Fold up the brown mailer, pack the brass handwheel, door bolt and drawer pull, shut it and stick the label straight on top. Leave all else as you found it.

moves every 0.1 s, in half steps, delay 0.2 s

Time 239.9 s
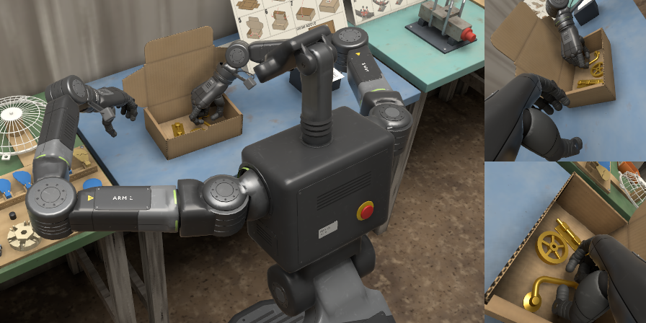C544 R482799595500600500412500452009t517530607i517565608m506544574r490540565l478539559e578737600 L429767551510598514442518421050t515486624i521421625m504420626r488421622l473418609e413735450

R507410502t500497500i500503500e505460496
R534422511499508504500t499491500i499509499e537464500
R567438523496516507500t498488501i498513499
R587450530496520509500t498489501i498511501
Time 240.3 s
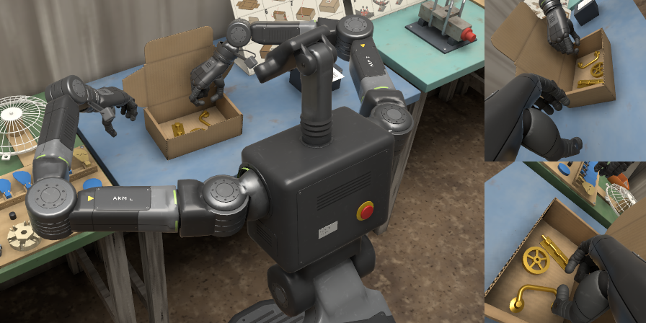C544 R482780595500600500412500453011t517529607i517566608m506544574r490540566l479539559e582728600 L429767551510598515442518421050t515486624i521421625m504420626r488421622l473418609e413735450

R592460533496520509500t499492501
R592468533496520509500e603500488
R592478533496520507500e600500481
R594484534496520507500
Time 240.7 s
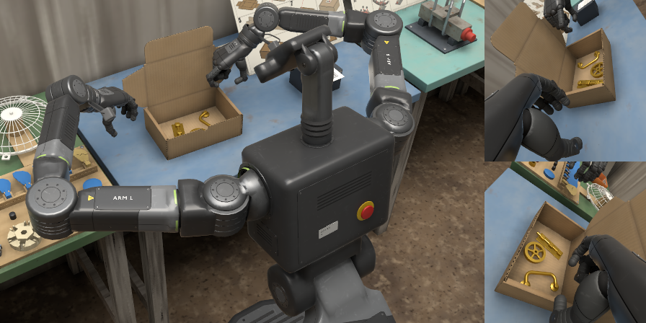C544 R497771601494600499407494464030t516516608i516578609m506544574r490540566l479539559e598727599 L430767551510598514442518421050t515486624i521421625m504420626r488421622l473418609e413735450

R596488534496520509500
R598496533496520509500
R589496531496518507500
R555498520
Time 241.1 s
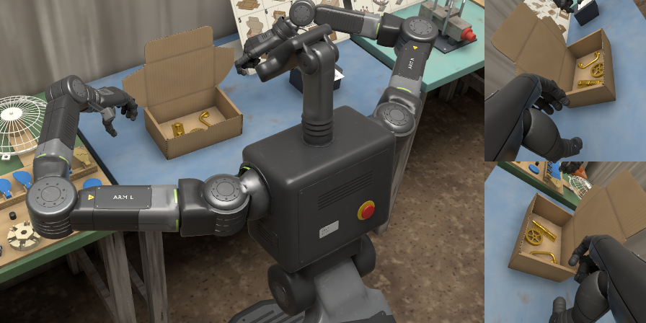C544 R519768608486599498403485481032t516514608i516579609m506544574r490540566l479539559e625730592 L430767551510598514442518421050t515486624i521421625m504420626r488421622l473418609e413734450

R520498505500504500500
hold
R499498498500500500500
hold
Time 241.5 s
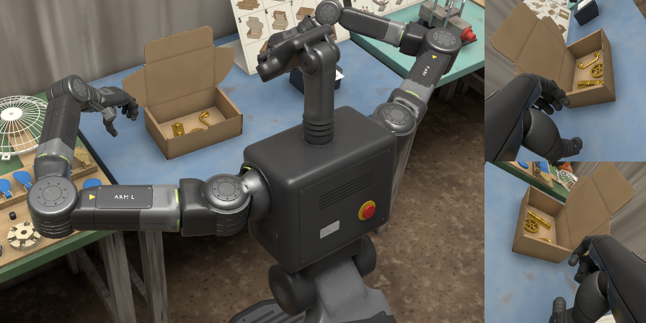C544 R529768612483598498402483487032t516514608i516579609m506544574r490540566l479539559e631732588 L430767551510598514442518421050t515486624i521421625m504420626r488421622l473418609e413734450

hold
hold
hold
hold
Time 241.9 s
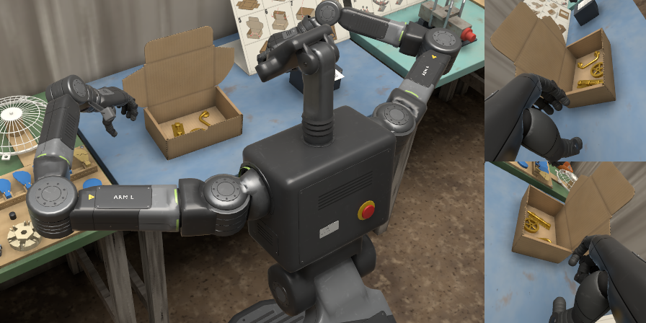C544 R529768612483598498402483487032t516514608i516579609m506544574r490540566l479539559e631732588 L430767551510598514442518421050t515486624i521421625m504420626r488421622l473418609e413734450

R502496499 L499498498
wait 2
R501498498 L501498498
hold
B500504497
B499516489
B498529480
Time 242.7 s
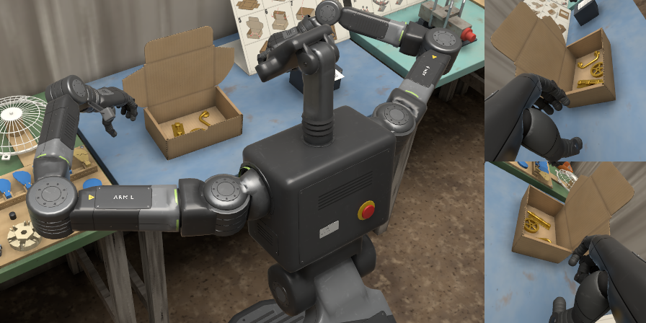C544 R529768612483598498402483487032t516514608i516579609m506544574r490540566l479539559e631732588 L430767551510598514442518421050t515486624i521421625m504420626r488421622l473418609e413734450

B498535477
B498529482
B499515491
hold
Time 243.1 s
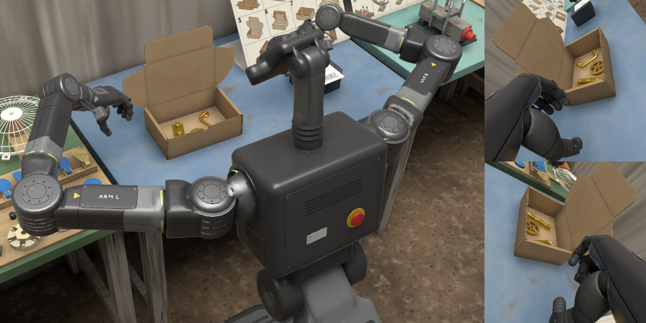C544 R528767606483598499402483492032t516514608i516579609m506544574r490540566l479539559e628732578 L425767551511598514438518424050t515486624i521421625m504420626r488421622l473418609e404734451

hold
hold
hold
hold
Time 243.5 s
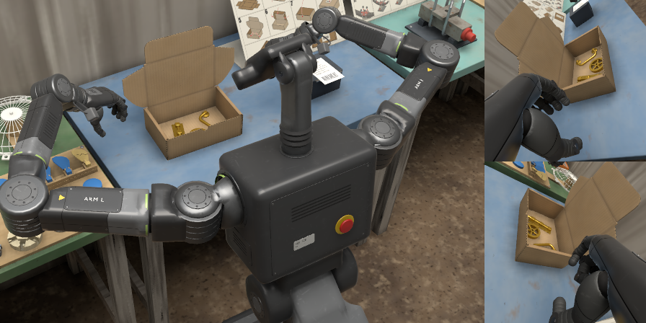C544 R527768605482598499402482494032t516514608i516579609m506544574r490540566l479539559e627732574 L424767551511598513437517425050t515486624i521421625m504420626r488421622l473418609e400734452

hold
hold
hold
hold
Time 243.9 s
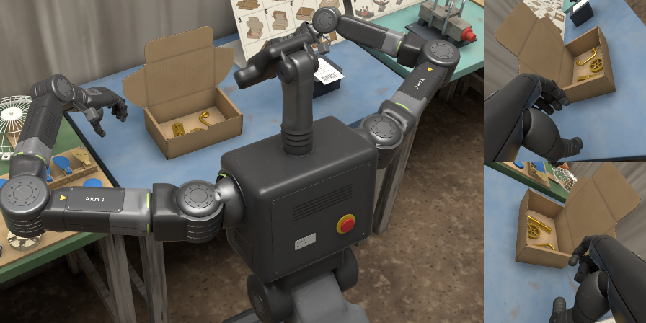C544 R526767604483598499402483494032t516514608i516579609m506544574r490540566l479539559e627732574 L423767550511598514437518425050t515486624i521421625m504420626r488421622l473418609e400734451

hold
Rt500500501i500501502m500500501
Rt501497507i500506509m499500510r500499504l500500501
Rt503488513i502516514m498508529r500499521l501497511
Rt500480513i503519512m498536545r498522548l499507535
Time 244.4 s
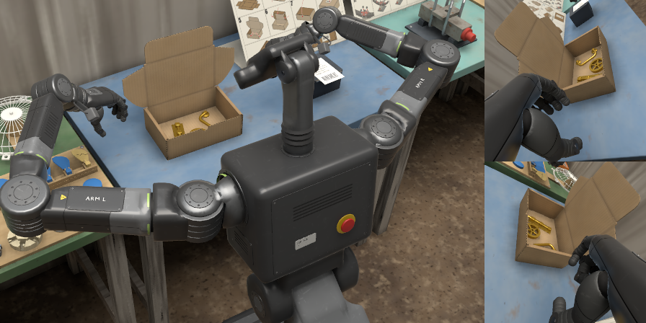C544 R527768605483598499402483494032t516514608i515579610m506544574r490540566l479539559e627732574 L423767550511598514437518425050t515486624i521421625m504420626r488421622l473418609e400734451

Rt498479507i505518505m498558537r497555550l495538546
Rt498486502m500550518r498564528l490564529
Rr500536507l494554505
Rm500509500r500516498l499524495
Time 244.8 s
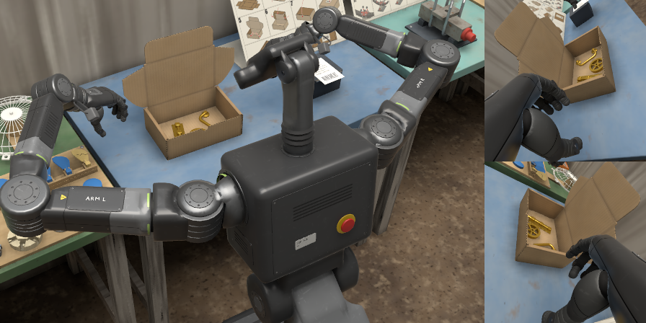C544 R527768605483598499402483494081t516494624i519602625m504578622r488563617l478548598e627732574 L423767551511598514437518425050t515486624i521421625m504420626r488421622l473418609e400734451

Rr500507499l501508496
R495484495500506500500t500505501i500491501m500494499r500498499l501494503 L517498508499506502500t500498500i500501500m500502500r500501500l500501500
R481456493501520502500t500510501i500486501m500489499r500490499l500494503 L551502526494520508500
R470434490502530501500t499515501i501486501m500488500r500490499l500493503 L576508541491530511500
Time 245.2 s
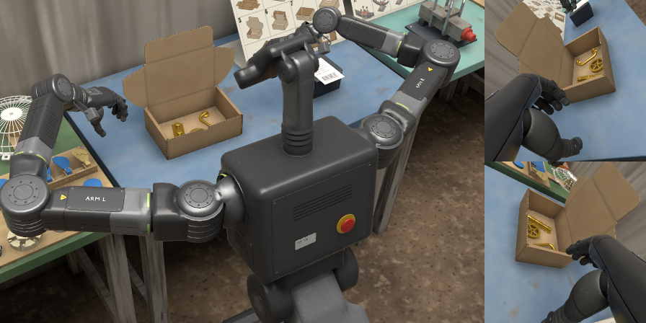C544 R526767604483598499402483494096t515488623i521605624m504605626r487605622l472602604e627732574 L423767551511598514436518425050t515486624i521421625m504421626r488421622l473418609e400734452

R463426487503534503500t499513500i501488500m500488500r500489500l500492503 L582518550489532511500
R459428486501534504500t500512500i500488500m500488500r500487500l500489502 L571534553491532513500e515492602
R457430487501534502500t500513500i500489500m500488500r500488500l500489500e471452508 L555552556491534513500e522502604
R453432486501534502500t500512500i500488500m500488500r500488500 L535552544492528510500e523506583
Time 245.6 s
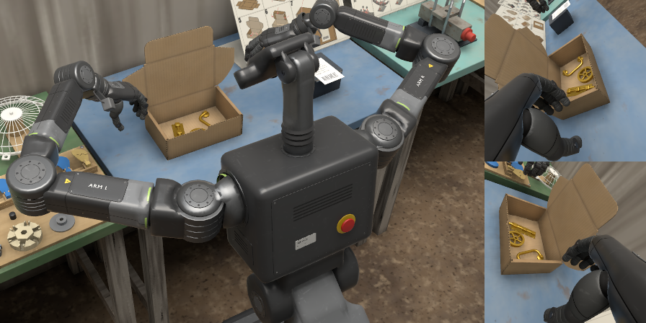C544 R521756603482598503402481512072t515503624i521588626m504591625r487592621l473590609e625727575 L436769558506600506423509437047t515484624i521422625m504422626r488421622l473419609e401733466

R448434485502534501500t500511500i500495500m500489500r500490500l500496498 L517530522495514505500e514508544
R446436486503534503500t500502500i500495500m500495500r500495500 Le504504515
R444440486501534504500t500502500m500497500r500497500l500497500
R441442487501536504500m500499500 L501496496502500499500
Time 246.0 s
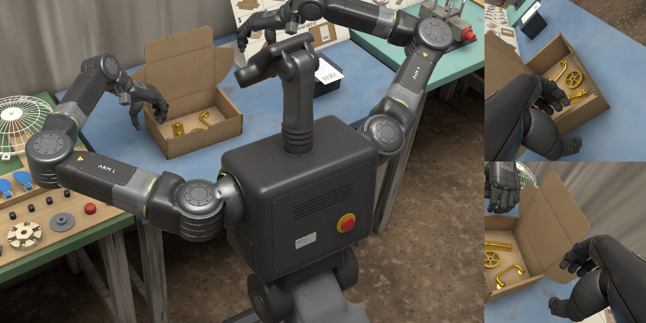C544 R511742602482598508409480535042t515518624i521575626m504575625r487576622l473578609e618716577 L444779567500600500412500452047t515484624i521422625m504422626r488421622l473419609e405733483

R437446490502536501500t500508499i500496499m500498500
R432454494502534501500t500501500i500500499m500501500
R428460495501534504500t500501500i500501500m500500501
R425466500501534504500t500498500e405448487
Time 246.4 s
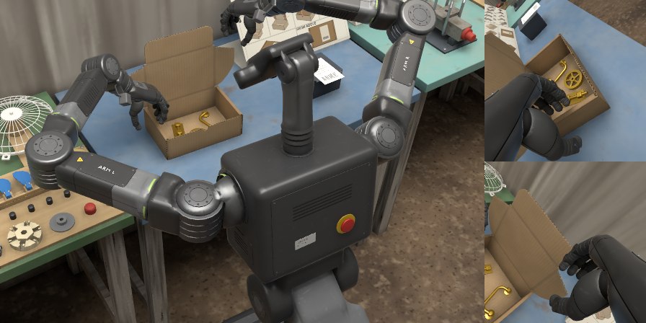C544 R497729600483598515423478560033t515523624i521570625m504572625r487573622l473576609e599702578 L444779566500600500412500452047t515484624i521422625m504422626r488421622l473419609e405734482

R425476506502534501500m500499500
R428492516502534501500
R435512526503534503500
R452518530503528503500
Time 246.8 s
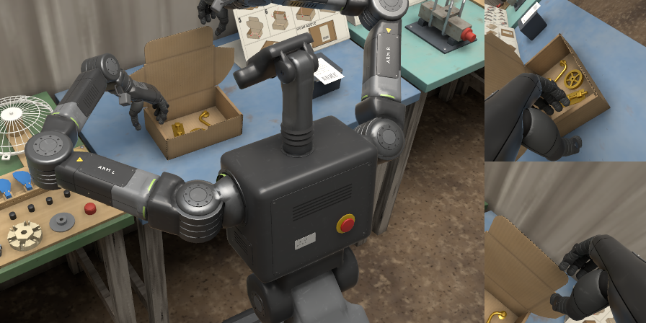C544 R483724601486597519438477575036t515521624i521572625m504572626r487573622l473575609e584694576 L444779566500600500412500452047t515484624i521422625m504422626r488421622l473419609e405734482

R478510517 L502498499
R497500505501504502500
R506496498
hold
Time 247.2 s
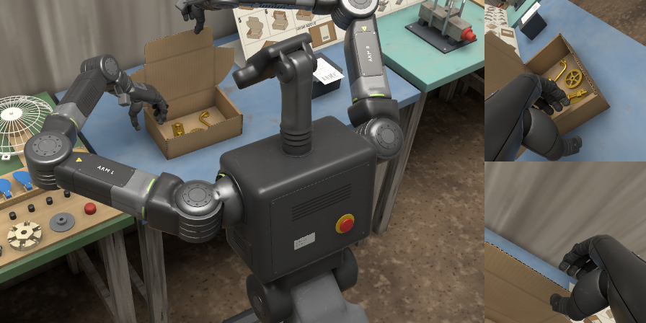C544 R472726606488597522453475585036t515521624i521572625m504572625r487573622l473575609e569693575 L444779566500600500412500452047t515484624i521422625m504422626r488421622l473419609e405734482

hold
R499516502t500502500i500498500m500498500r500498500l500498500 L501514498
R497532505t500504500i500495500m500495500r500495500l500495500 L501526498
R498540507t500504500m500495500r500495500e496512507 L501530498
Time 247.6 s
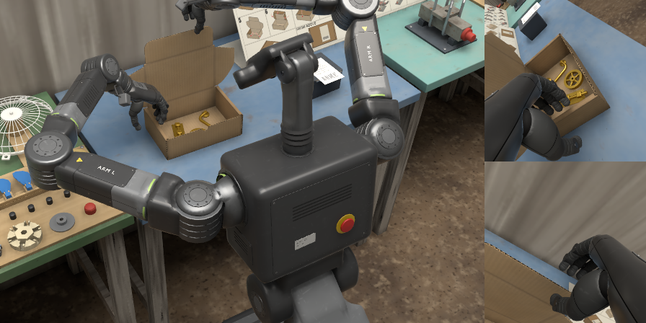C544 R472726606488597522454475585036t515521624i521572625m504572625r487573622l473575609e569693575 L444779566500600500412500452047t515484624i521422625m504422626r488421622l473419609e405734482

R498536507t500504500i500495500m500495500r500495500l500495500 L504524499
R499538504t500503500i500496500r500496500l500496500 L503516497m500499500
R497536505t500503500m500498500l500497500
R498522507t500501500 L499514496m500497502
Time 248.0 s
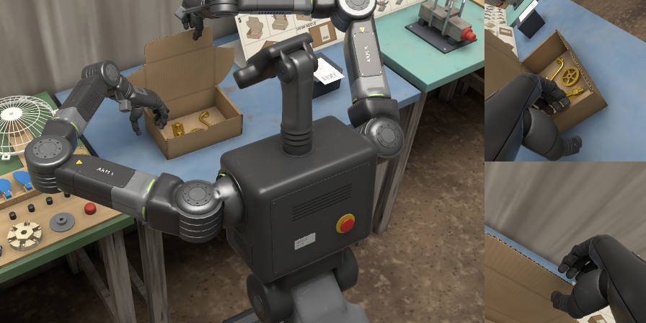C544 R471734607488597522454475585026t515525624i521567625m504566625r487567622l473570609e569695576 L444783566500600501412501452046t515484624i521422625m504424624r488421622l473419609e405736482

Rt501508498i500495499m500497499
Rt500501500i500499500m500499500 Lm500496503
Rt500506499i500497499m500498499r500494500l500493500
Rt499498501i500500501m500499500r500498500l500498500 Li501500500m500496503
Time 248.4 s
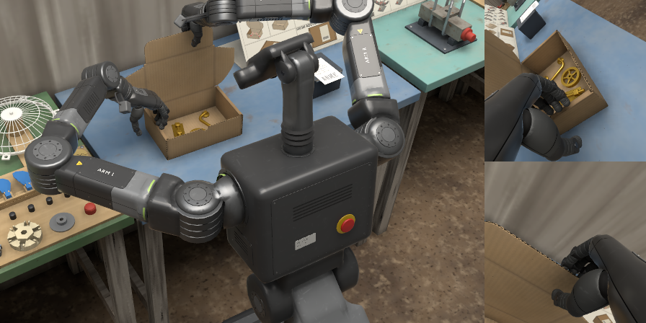C544 R471739608488597522454475585016t516531623i521562625m504563625r488565622l473567609e568698578 L444783566501600502412502452046t515484624i521422625m504424624r488421622l473419609e405737482

Rt500502501i500497501m500496501r500495500l500495500 Lm499495503
Rt500502501i500497501m500496501r500495500l500495500
Rt500504500i500494499m500495500r500495500
Rt500505500i500493499m500494499r500495500l500495500 Lm499494504
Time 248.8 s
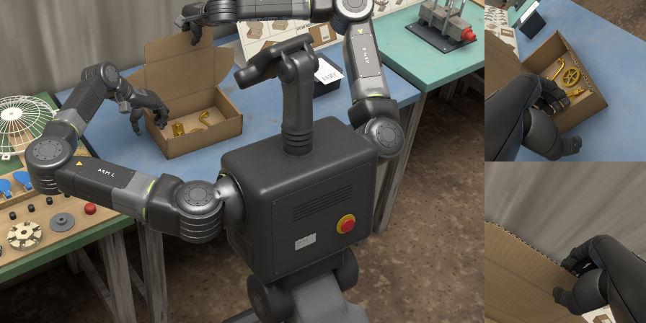C544 R471739608488597522454475585015t515531624i521561626m504561625r487561622l472563609e568698578 L444783566501600502412502452046t515484624i521422625m504424624r488421622l473419609e405737482

Rt500505500i500494500m500494500r500495500l500495500
Rt500504500i500496500m500495500r500495500l500495500 Lm500493504
Rt500503499i500498499m500500499r500495500l501499500 Li499500500
Rt501517494i499493497m500498498r500497499l501498499 Lm500493503
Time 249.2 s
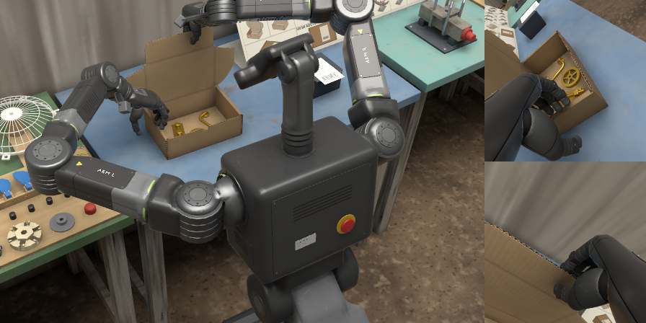C544 R471739608488597522454475585002t515536625i521553626m504553625r487554622l472556610e568698578 L444783566501600502412502452046t515484624i522422625m504424625r488421622l473419609e405737482

Rt503529486i499487493m500494496r501495498l501497499
Rt504533483i498484492m501493496r501494497l500498499 Lm499493503
R502498499l501497499
R503500495507500504500t504532484m501493497 Lm499492503
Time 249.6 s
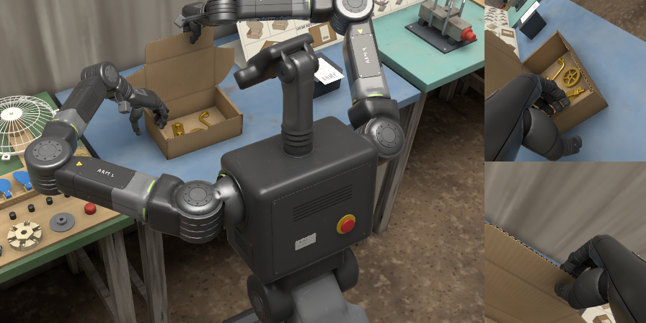C544 R471739608488597522453475585000t515539624i522551624m504552624r487552622l472555609e568698578 L444783566501600502412502452046t515484624i521422625m504423625r488421622l473419609e405737481

R504502491515500508500
R505504488517500510500t503533483i493485493
R506506490518500512500 L501516498
R507508488523500515500e513498501 Lm499491503
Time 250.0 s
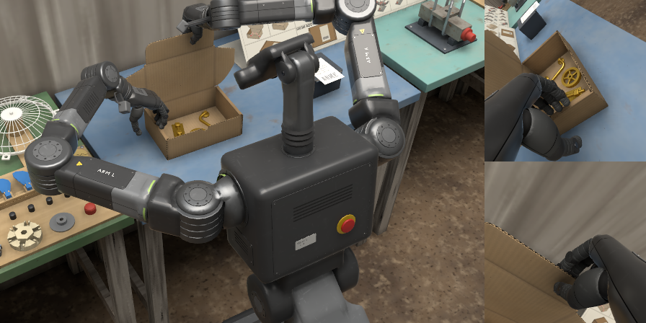C544 R471739607484594530454466582000t516538624i526550624m505551624r487552622l473554609e570698578 L444783566501600502412502452046t515484624i521422625m504423625r488421622l473419609e405737481

R508510485529502517500e508498500
R510512483532502518500i495484491r502493497e503504503
R510514485532502520500e498512507
R510518485532500520500e491514506
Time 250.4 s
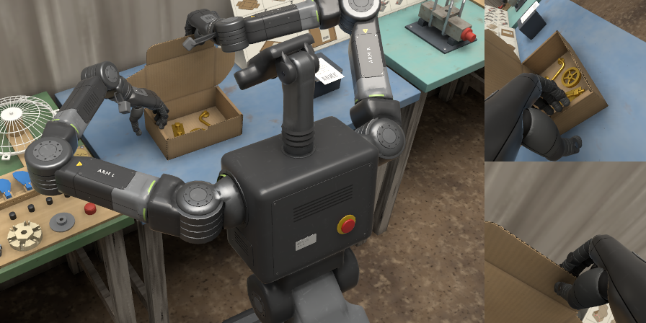C544 R472739605476586545458449575000t516539624i524551625m505552624r487552622l472556610e572697578 L444783566501600502412502452046t515484624i521422625m504423625r488421622l473419609e405737482

R508520485532502520500 Lm500491503
R508522485532502520500t504531484i495483492l502495498
R507524488532502520500
R507526488532502520500
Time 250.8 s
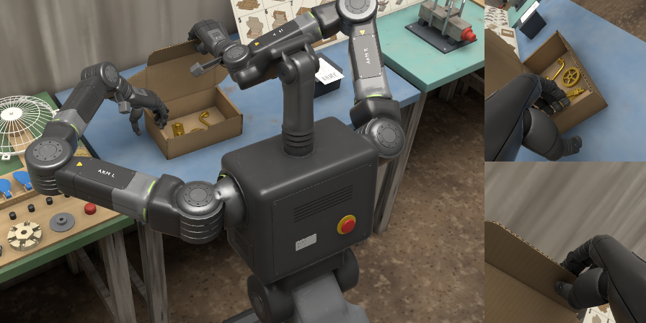C544 R474740602465568564466427559000t516539624i524551625m505552624r488552622l472556610e571699579 L444783566501600502412502452047t515484624i521422625m504423625r488421622l473419609e405737482

R508528490532500520500e458536507 Lm500490503
R506530490532500520500i496482491m500492496r501492496l501496499e457538508
R504532493532502520500e456552512 Le502500506
R504532493532502520500e463566516
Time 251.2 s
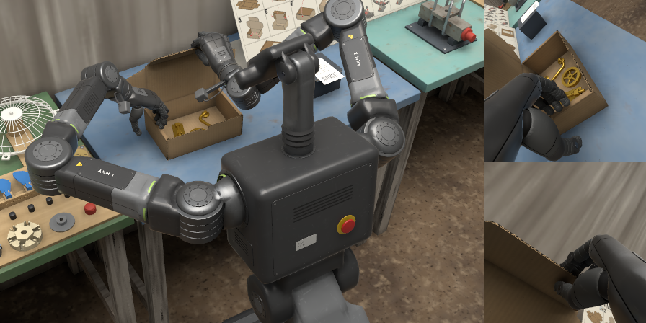C544 R475743600456542579479409536000t516540623i523552625m505552624r488552622l473555609e564707581 L444783566501600502412502452047t515484624i521422625m504422625r488421622l473419609e405737482

R505532495531500521500e469578517
R503530497531500521500e475572513
R503530497528500517500e478570510
R501522498518500512500e488552508
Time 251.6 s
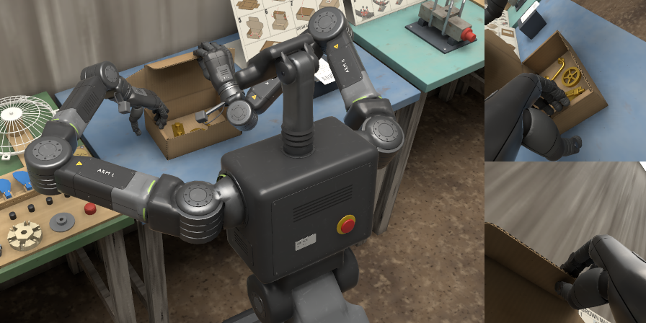C544 R476747599453520586490402517000t515540623i521552625m505552624r488552622l472554609e559716584 L444783566501600502412502452047t515484624i521422625m504422625r488421622l473419609e405736482

R500512500503500503500t504523490i499487494m500493497r501494497e504532507 Lm499490503
R499490504486500494500t501508497i500495498m500498499r500498499l500501500e527510509
R500476506473500487500t500499500i500501500m500501500r500501500e544496511
R498472507466500482500i499502500m500502500r500502500l500502500
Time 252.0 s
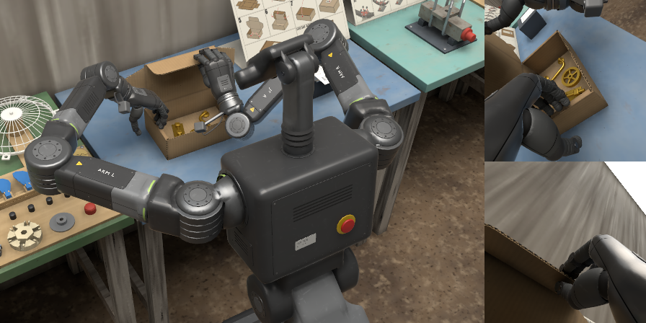C544 R476749598452511587494401510000t516539624i522552625m505552624r488552622l473553609e559726586 L444783566501600502412502452047t515484624i521422625m504422625r488421622l473419609e405736481

R496472509466500480500t500499500i499502500m500502500r500502500l500502500
R496476509466500480500t500499500i500502500m500502500r500502500l499503500
R495478512466500482500t500495500i500507500m500506500r500507500l500506500
R497482511466500482500t500488500i500512500m500511500r501511499l500510500e524466496
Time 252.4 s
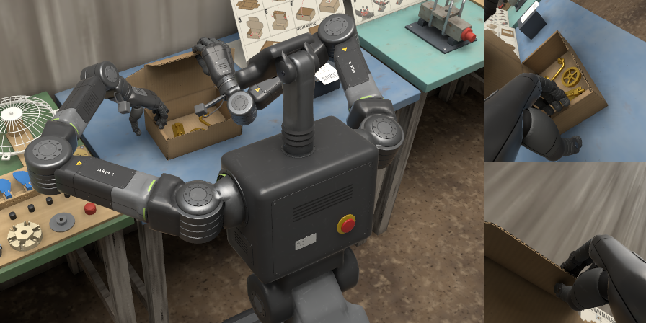C544 R475745600455535582483406530002t515537624i521554625m505555625r487555622l473556609e566723587 L444783566501600502412502452047t515484624i521422625m504422625r488421622l473419609e405736481

R498484509471500483500t500489500i500513500m499512500r501508499l501515500
R499488504480500489500r500509500l500510500 Lm499490503
R502492499491498496500 L503512497
R515478488493494496500m500502501 L504492499
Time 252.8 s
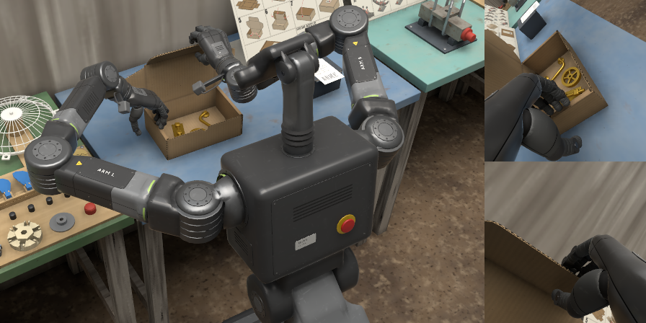C544 R474742601461559571472419551027t515526624i521568625m504568625r488566621l473572609e571716586 L444783566501600502412502452047t515484624i521422625m504422625r488421622l473419609e405736481

R527460478488490493500t500499501 L502470499496498501500t500497500i500503500m499498502r500503500l500504500
R536448472485488492500e555460489 L501456498495486497500t500495500i501500500m500506499r500505500l500506500
R538448473483488490500 L496454493495474491500t500495500i500499500m501513498r500505500l500506500
R547464489478490496500 L492460492496468486500t500496500r500505500l500505500
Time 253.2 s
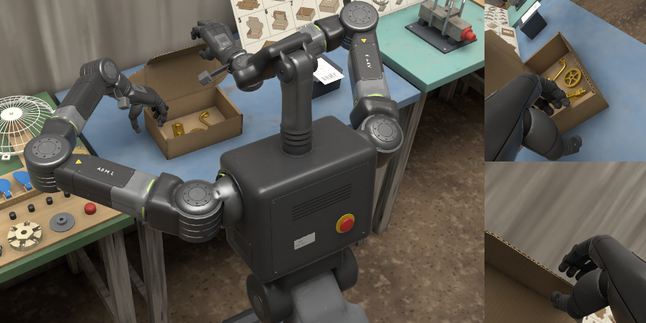C544 R477737599460565565466424555030t515524624i521569625m504569625r488570622l473572609e576713586 L444780566502600500413502450047t515482624i521423625m503418627r488423622l473422609e405735482

R555480510471494500500 L486462495496466485500t500496500m500505499r500504500
R560492523468494503500 L487464497496466485500t501493499i500505500m500502499e495482472
R561494527468494503500 L487462499496466485500t500499500i500502500m500502500e495482474
R562498531468494503500 L487462499496466485500t499500500i500505500
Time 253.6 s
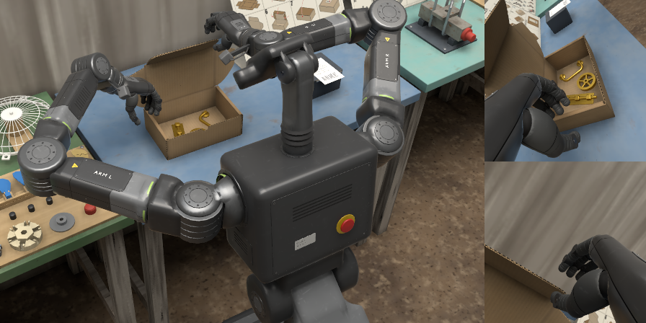C544 R487731597458576550461435565030t515524625i521569625m504569625r488570622l473572609e590709584 L442771565511599499428507431036t515477624i521422625m504429625r488429622l473427609e403733477

R557502534468496503500 L485464500494464485500t500501500i500505500
R552506540468496503500e566520482 L484464502496464486500
R547514543467494501500 L482466503496466486500t501493499m500502500
R538520548468494503500 L483468505496466486500t500501500i500502500m500500499
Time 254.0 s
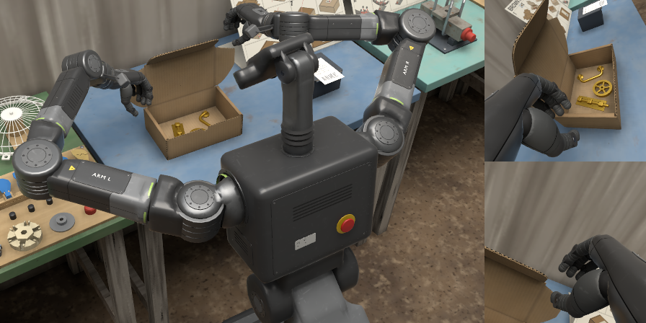C544 R499732603455584529459451577030t515524625i521569625m504569625r488570622l473572609e608714581 L439763565523597499449511415031t515475624i521429625m504431625r488430622l473428609e402729471

R529526552468494503500 L481470507496466485500m500499500
R519532555468494503500 L480470510496466485500m500499500
R508534554468494503500 L478470510496466485500
R497538551468496503500 L478470512496466486500e502480493
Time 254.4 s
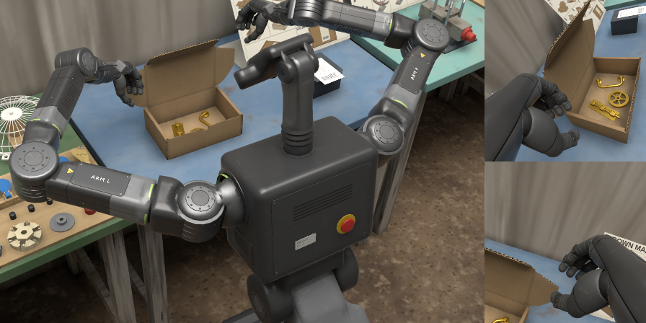C544 R507737612452588506456470585030t515524625i521569625m504569625r488570622l473572609e617719578 L435757567533594503473513405029t515475624i521431625m504431625r488430622l473428609e402727467

R488538547467496501500 L479472514496466486500
R479540543467494501500 L479476516496466486500
R473538538469496502500 L478478518496466485500
R481522522482498503500 L479482522496466486500
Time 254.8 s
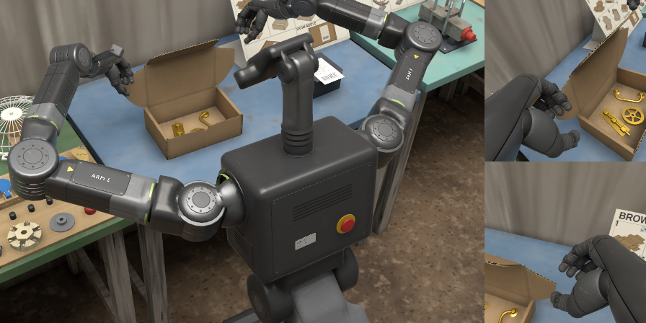C544 R506745622451585482453491588030t515524625i521569625m504569625r488570622l473572609e614723580 L431751571541591509499511401030t515476624i521431625m504431625r488430622l473428609e402724465

R493506506 L480484524496466486500
L484490525496466486500
L487496527496466486500e508482512
L490504530496464485500
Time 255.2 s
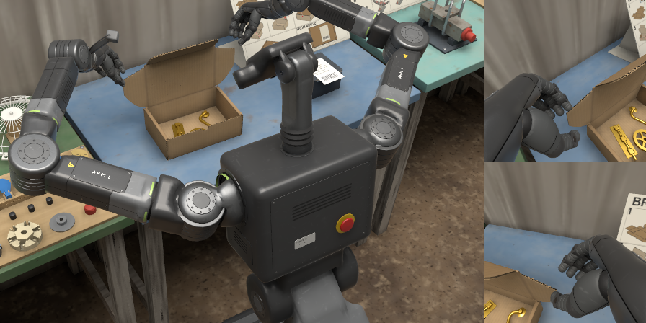C544 R502749626450582472452500588030t515524625i521569625m504569625r488570622l473572609e608726584 L427748576547587517524506403030t515476624i521431625m504431625r488430622l473428609e403721466

L491508529496468486500
L497510518498480492500
R499498498
hold
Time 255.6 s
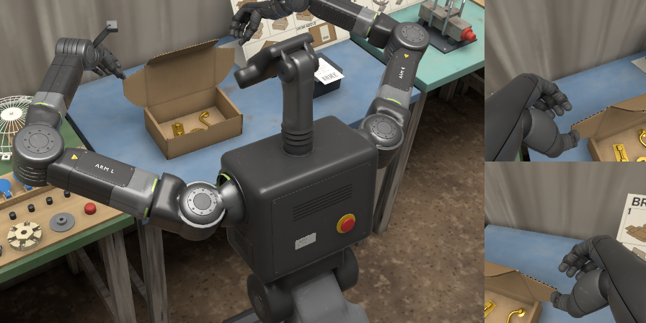C544 R502749626450582472452500588030t515524625i521569625m504569625r488570622l473572609e608726584 L424749583550582526547500412030t515476624i521431625m504431625r488430622l473428609e404718469

L501496498
R499500498t500504500i500498500m500497500r500497500l500497500 L502500499t500498500i500502500m500503500r500503500l499503500
R492514494t500506500i500496500m500495500r500495500l500495500 L511514503t500496500i500504500m500505500r500505500l499505500
R482530486i500496500m500495500r500495500l500495500 L521530507i500504500m500505500r500505500l500505500
